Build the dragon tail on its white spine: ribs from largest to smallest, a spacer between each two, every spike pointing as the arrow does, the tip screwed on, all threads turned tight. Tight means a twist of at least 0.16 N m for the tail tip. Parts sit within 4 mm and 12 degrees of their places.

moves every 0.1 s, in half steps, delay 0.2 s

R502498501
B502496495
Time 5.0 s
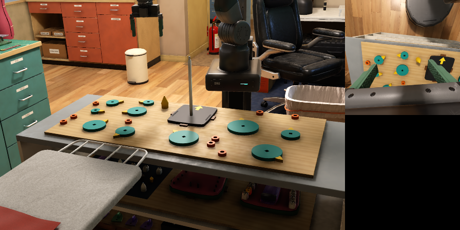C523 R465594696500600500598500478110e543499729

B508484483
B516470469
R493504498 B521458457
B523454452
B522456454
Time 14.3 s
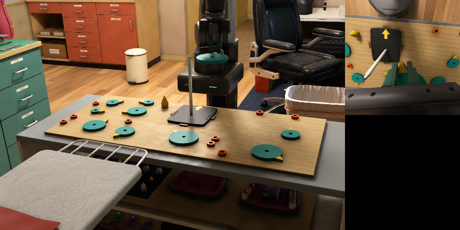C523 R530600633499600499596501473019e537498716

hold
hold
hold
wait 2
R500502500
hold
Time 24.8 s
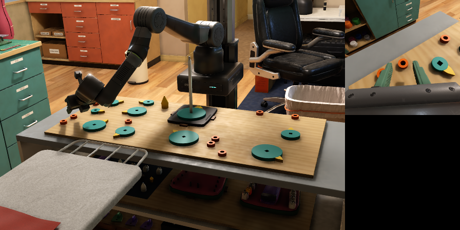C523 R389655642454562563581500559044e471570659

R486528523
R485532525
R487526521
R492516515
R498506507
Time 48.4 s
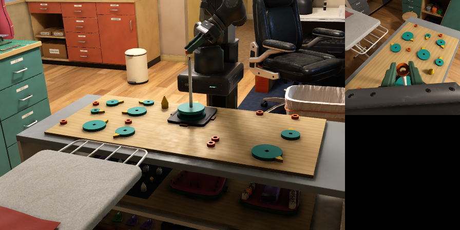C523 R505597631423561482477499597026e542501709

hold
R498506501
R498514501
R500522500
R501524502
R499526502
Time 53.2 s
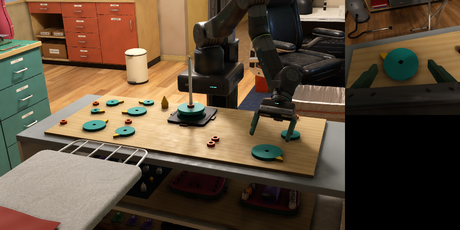C523 R567654554460562432414500551110e569552652

hold
hold
R495506497
R491518490
R486528481
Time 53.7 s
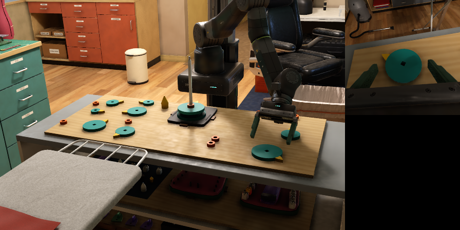C523 R567655553461562432413500550110e569553651

R485532477
R486524481
R491516490
R495506497
hold
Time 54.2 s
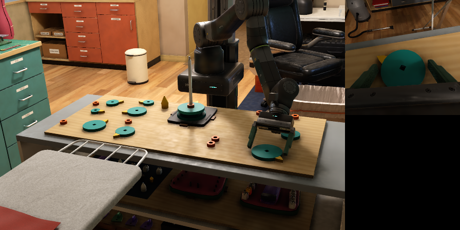C523 R564663548460562432413500550110e567560647

hold
R501496502500500500460
R501498502500500500460
R501498502500500500460
R499498502500500500460
R499498502500500500490
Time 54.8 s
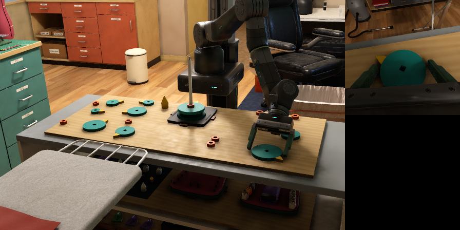C523 R564663547460562432413500550099e567561646

R499498502499500498490
R499498502499500498490
hold
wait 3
R499486502
R497470505498502501500
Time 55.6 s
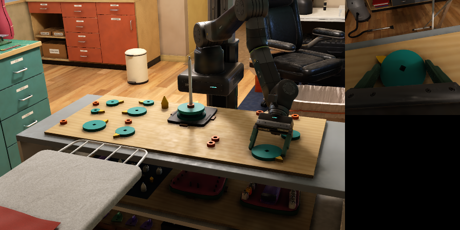C523 R564663547461562432413500550098e567561646

R487452519498518499500
R476444539497536497500
R465446558497550497500
R459456573497560497500
R460464581497566497500
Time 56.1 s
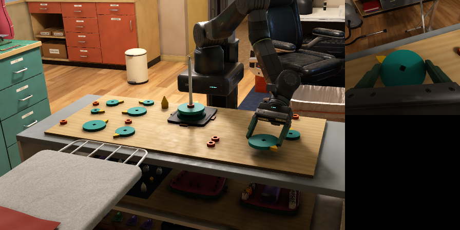C523 R560652554448561441427503568098e570553651

R460466583498566499500
R461466585499566498500
R463464584499566498500
R468462581499566496500
R471462578499566496500
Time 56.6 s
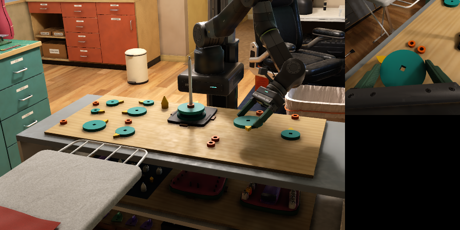C523 R550643575425562478477506597098e573549656

R472462575498566494500
R474462575498566494500
R476462572498566492500
R477464570498566492500
R478466567495566491500
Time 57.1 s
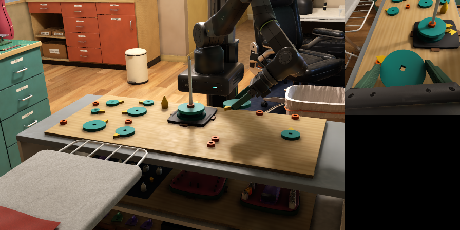C523 R543634595429567521536508593098e569544657

R478466567495566491500
R480466565495564491500
R481464562493564492500
R482462558493566492500
R485462553494566493500
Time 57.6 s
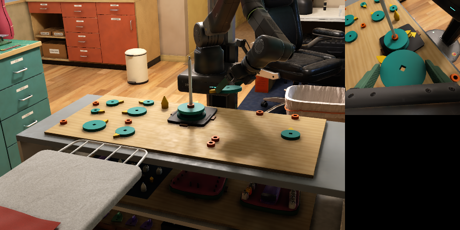C523 R539626611457574552582507557098e558535660

R486460550496564493500
R487456548496564493500
R485450542496564493500
R486448538496564493500
R487446533498564492500
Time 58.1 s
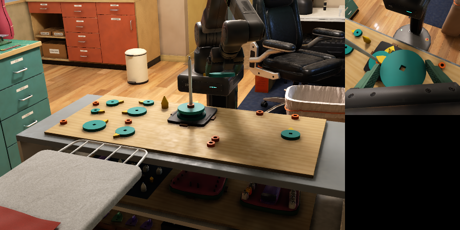C523 R535615624497578562600503501098e543524668

R484444530498564492500
R480446525500564492500
R477450520502562491500
R471456515505562490500
R464460511505562490500
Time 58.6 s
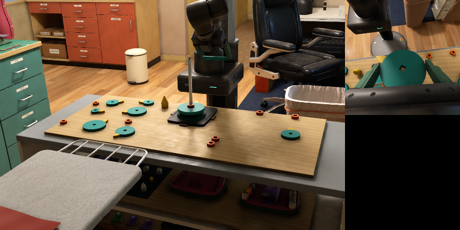C523 R531601631537578551583496445098e530513681

R456466507507562489500
R449474505509560489500
R444484500511558486500
R443492498512556486500
R448502499511546488500
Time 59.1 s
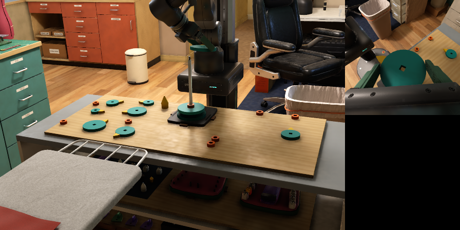C523 R519594632568569526539495408098e518509690

R456512501508536491500
R471518500505522494500
R486518502503510497500
R496510501502504499500
R501502502
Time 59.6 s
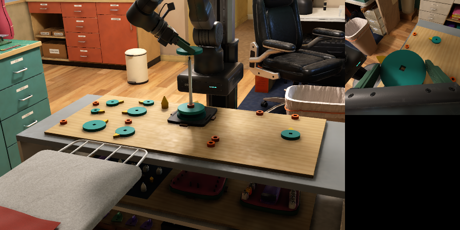C523 R509597632578562509512500401098e510511691

hold
hold
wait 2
R502500501
hold
hold
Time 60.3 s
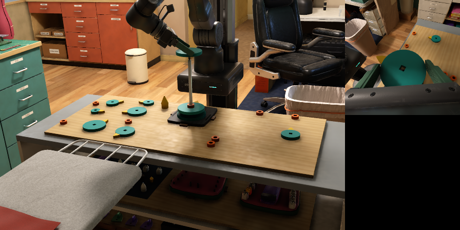C523 R509597632578562509511500401098e509511691

hold
R502506501
R502514501
R501520502
R501520502
R501522502
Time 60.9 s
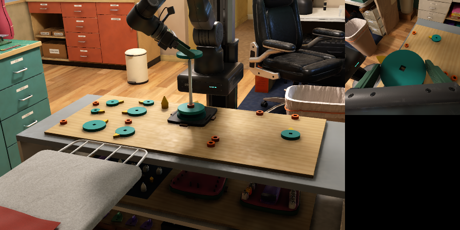C523 R509600631578562509511501401098e509512690

R501528502
R501544502
R501560502
R501574502
R501580502
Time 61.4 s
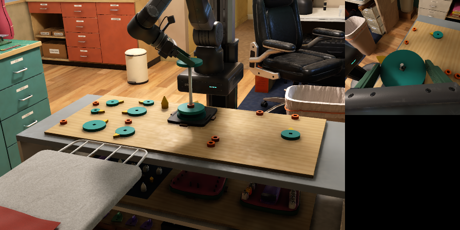C523 R509611632578562509511501401098e506515685

R501584504
R501586502
R501584502
R501582502
R501570502
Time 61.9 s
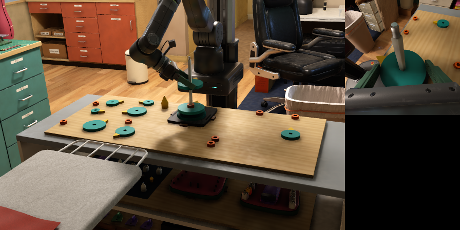C523 R509633632578562509511500401098e501525674

R501556502
R501538502
R502524501498500501512
R502510501
R501502502
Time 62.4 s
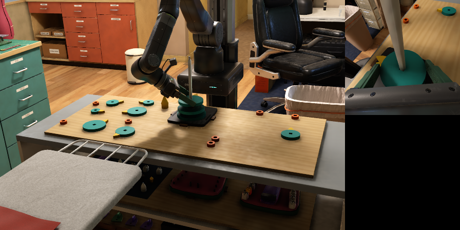C523 R509647632578562509511500401098e497533667

hold
hold
hold
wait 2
R492490500
R479480500500502500500
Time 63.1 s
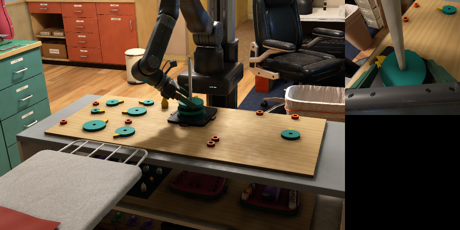C523 R509648632578562508511500401110e497533667

R454472499498504501500
R429470499498506501460
R404486502496512501460
R389506506497518503460
R380520505499522502500
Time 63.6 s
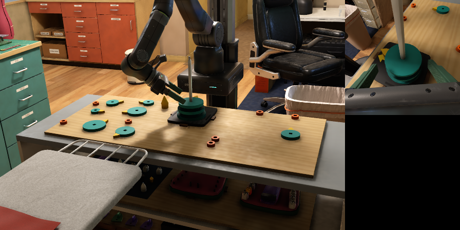C523 R494642631578562503506498400110e490533672

R379524501501522502500
R382526496500522500460
R383526491500522500471
R388524488502520499500
R395520486501518498500
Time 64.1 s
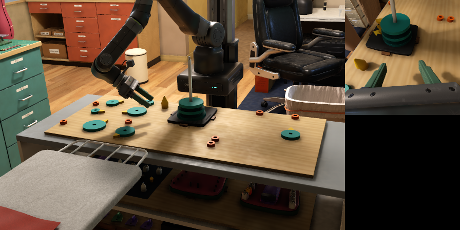C523 R461649631577563488485498401070e471545676

R412516487501516498500
R432514489500514500500
R462514493500508500500
R486514496500504500500
R499508498500502500500
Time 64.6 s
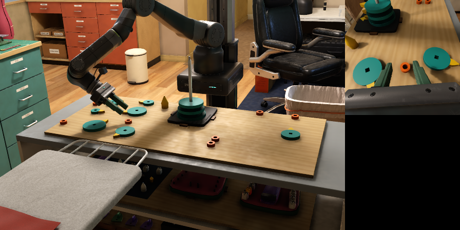C523 R440654629576562478473500404045e459558678

R502500499
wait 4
R504498499
hold
hold
hold
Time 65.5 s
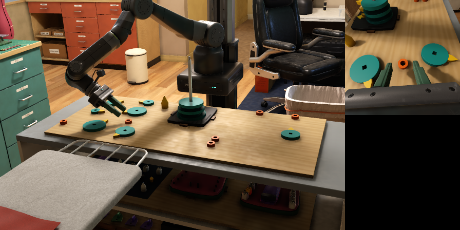C523 R439655628576562478472500404045e459559677

R508508500
R518518499
R528528496
R530532495
R525526494
R518516497
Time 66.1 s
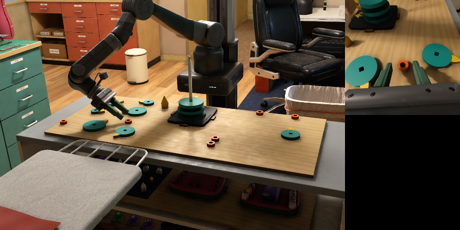C523 R443659627576562478472500404045e459561675

R510506499
R504502501
hold
R502498501500500500460
R502498501500500500460
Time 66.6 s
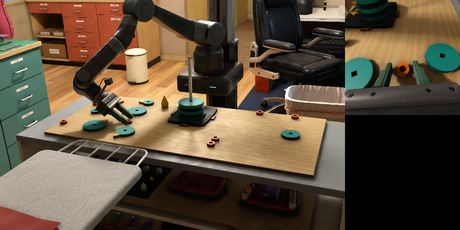C523 R446663626576561478472500404045e460561674

R502498501500500500460
R502498501500500500470
hold
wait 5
R502486499
R504468501
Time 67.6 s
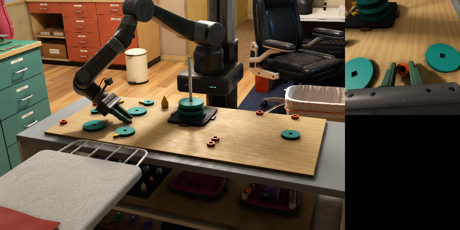C523 R446663626576561478472500404027e460561674

R515444502500504500500
R532424501500508500500
R553408503500512500500
R570402504500516500500
R579402506500520500500
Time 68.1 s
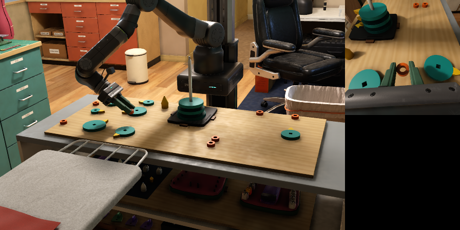C523 R452647626574561474467500406027e467546679

R579402506500520500500
R579402506500518500500
R579404506500518500500
R581406505499518498500
R581406507499520498500
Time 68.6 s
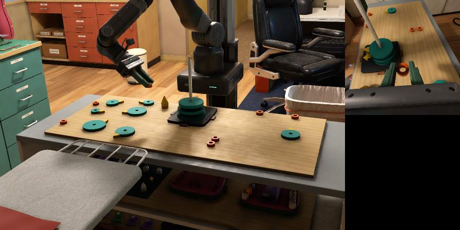C523 R473622627568562461450500413027e487520691

R580404507500520500500
R578406510500520500500
R582420509499520498500
R588440509499518498500
R583470511500516500500
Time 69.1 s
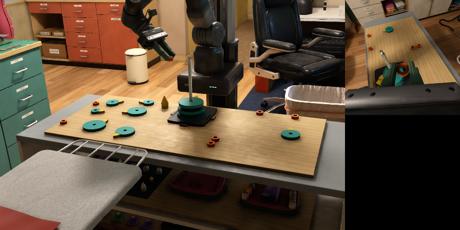C523 R494598628560561448435500424027e511502710

R566496511500512500500
R540514507500506500500
R518518503500502500500
R504512501
R501504502
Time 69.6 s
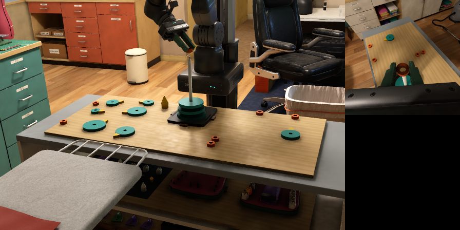C523 R509596630555561443428500431027e521499719

hold
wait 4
R498500501
hold
R501500502
hold
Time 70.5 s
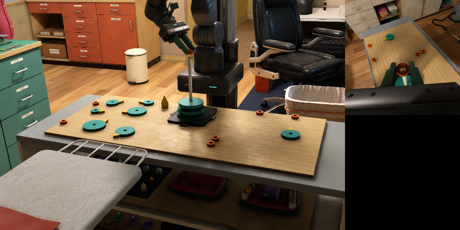C523 R509597630555561443428500431027e521499719

hold
R501506502
R502514499
R502520499
R501522502
R501522502
R501524502
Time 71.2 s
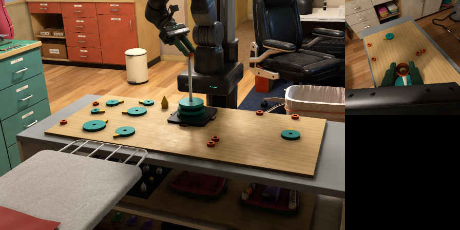C523 R509600630555561443428500431027e519499716

R501536502
R501552502
R500568500
R502578499
R501582502
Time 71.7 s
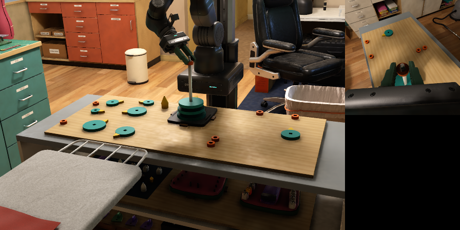C523 R509611630555561443428500431027e514503708

R501584502
R501584502
R501580502
R501568502
R501556502
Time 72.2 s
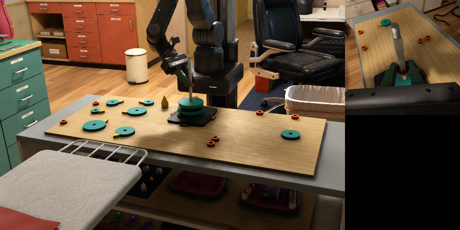C523 R509633630555561443428500431027e502513692

R501538502
R501522502500502500517
R502508501
R502502501500500500500
hold
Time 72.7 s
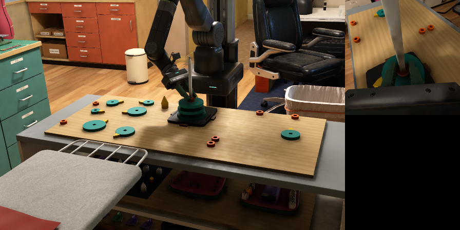C523 R509645630555561443427500431027e497519685

hold
hold
hold
hold
R494490508500500500540
R486480515500500500540
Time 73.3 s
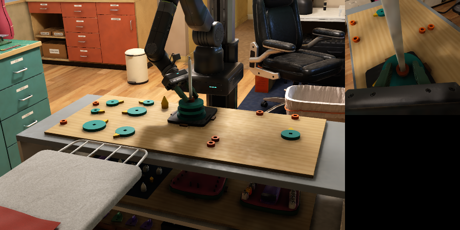C523 R509645630555561443428500431044e497519685

R463474517500506500540
R438474515500514500540
R407484503502524499540
R387496492504532499535
R379508486504536499500
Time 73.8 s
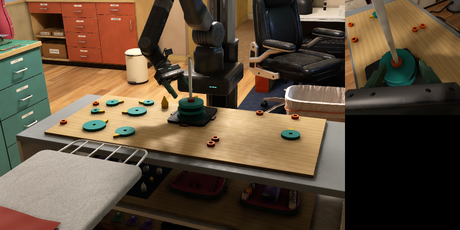C523 R495640633549561438421501438084e493516692

R376512485502538499500
R376516485500536500500
R377518487501536502500
R378520489501534502500
R378522491499534502500
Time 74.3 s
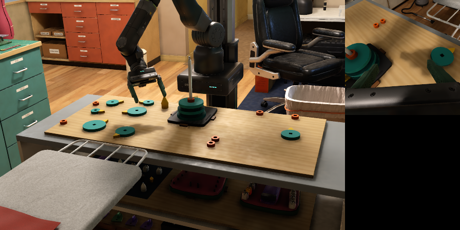C523 R462643629527562427406503467106e481522695

R378524491499534504500
R378524491499534504500
R383520493499532502500
R391520493499530502500
R410518494499526502500
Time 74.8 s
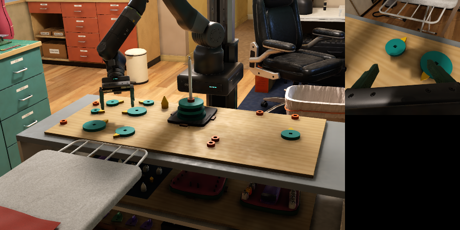C523 R429650627503562422400501497106e468531696

R433518491499520502500
R460514491499512502500
R481512491
R496506493500502500500
hold
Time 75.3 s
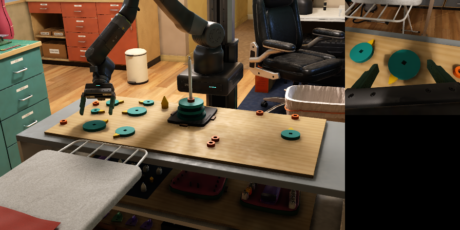C523 R412655625491561422401500512106e462538695

hold
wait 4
R504496501
hold
hold
hold
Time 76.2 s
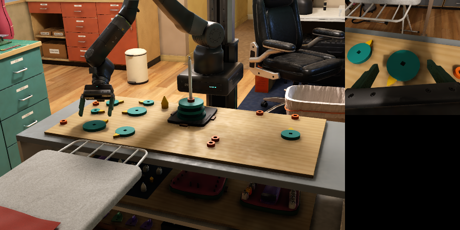C523 R412655625491562422401500512106e462538694

R501508496
R500518485
R499528477
R498532473
R499526477
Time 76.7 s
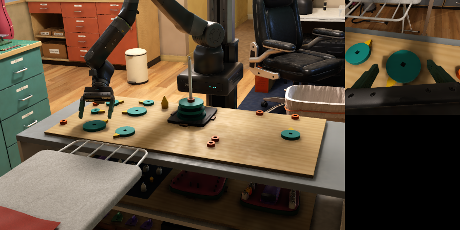C523 R412658622491562422401500512106e461541692

R502516485
R503506495
hold
hold
R502498499500500500460
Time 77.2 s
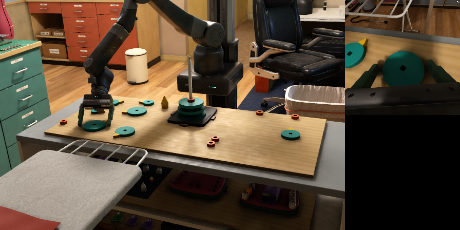C523 R411663619491562422401500512106e459545689

R502498499500500500460
R502500499501500502460
hold
R502498501
R502498501500500500460
R502498501500500500490
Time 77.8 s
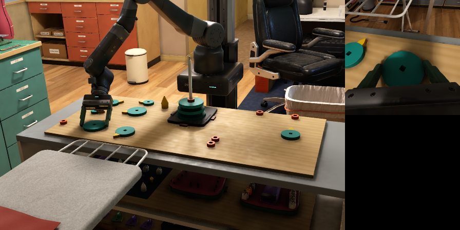C523 R411663618490562422401500512089e459545689

R502498501498500501490
R502498501498500501490
hold
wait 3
R502486501
R504470501
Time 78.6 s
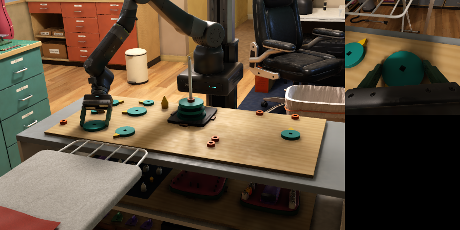C523 R411663618490561422401500512089e459545689

R517444501500498500500
R539426503502496499500
R564416506502492499500
R586416508500490500500
R595418509500490500500
